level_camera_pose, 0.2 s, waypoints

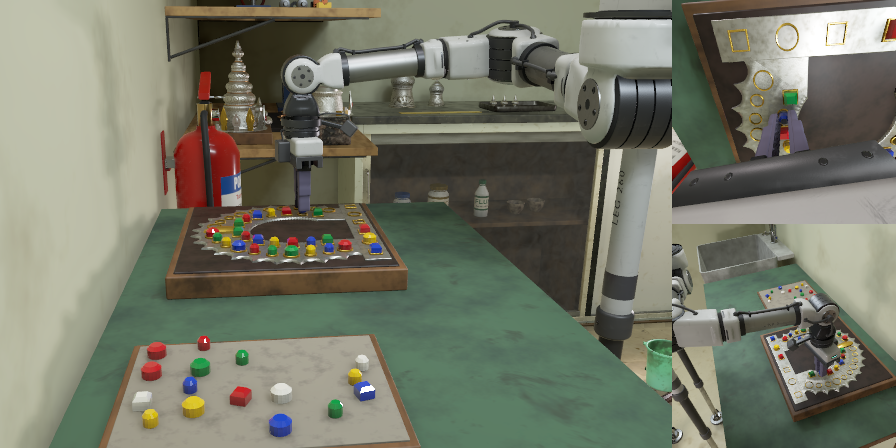R -58 301 1176, 0 100 0, 28 0 -96, 13. Base. Camera 364, 0 28 96, 100 -1 0
R485575544500600500528500404013 B500500500

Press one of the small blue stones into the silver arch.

R485577544500600500528500404000
